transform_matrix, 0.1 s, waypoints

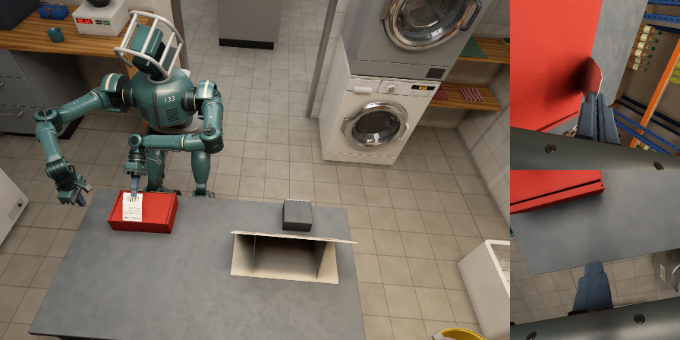R 568 -209 146, -1 1 -100, 100 2 -1, 0. L 514 -15 162, 79 1 -61, 61 1 79, 0. Base. Camera 1214 465 1194, -64 -1 -76, -6 100 4
right matrix: -0.017 1.000 -0.006 0.568 1.000 0.018 0.009 -0.209 0.009 -0.006 -1.000 0.146; gripper: 0.000
left matrix: -0.013 0.609 0.793 0.514 1.000 0.008 0.010 -0.015 0.000 0.793 -0.609 0.162; gripper: 0.000
base: 0.000 0.000 0.000

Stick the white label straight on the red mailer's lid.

right matrix: -0.017 1.000 -0.006 0.566 1.000 0.017 0.009 -0.114 0.009 -0.005 -1.000 0.133
left matrix: -0.008 0.617 0.787 0.482 1.000 -0.001 0.010 -0.016 0.007 0.787 -0.617 0.123
base: 0.001 0.001 0.000
